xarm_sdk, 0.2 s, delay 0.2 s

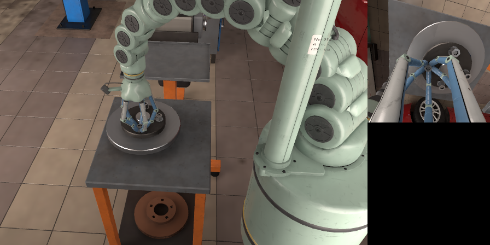R 295 470 99, 0 0 -100, 75 -66 0, 15, tips 0 -14 191, 13 -4 191, 7 10 191, -8 11 191, -14 -5 191. Camera -503 277 870, 73 4 -68, 7 -100 0
arm.set_servo_cartesian([295.3, 470.2, 99.2, 179.9, 0.0, 48.6])
arm.set_gripper_position(68)
arm.move_thumb(0.0, -14.4, 191.4)
arm.move_index(12.7, -4.1, 191.0)
arm.move_middle(7.3, 10.0, 191.3)
arm.move_ring(-8.1, 11.2, 191.5)
arm.move_little(-14.0, -4.5, 190.7)

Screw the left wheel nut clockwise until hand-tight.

arm.set_servo_cartesian([295.3, 470.3, 100.2, 179.9, 0.0, 49.5])
arm.set_gripper_position(5)
arm.move_thumb(0.0, -12.4, 190.4)
arm.move_index(9.6, -3.1, 190.0)
arm.move_middle(5.3, 8.0, 190.3)
arm.move_ring(-6.1, 8.2, 190.4)
arm.move_little(-11.0, -3.5, 189.7)
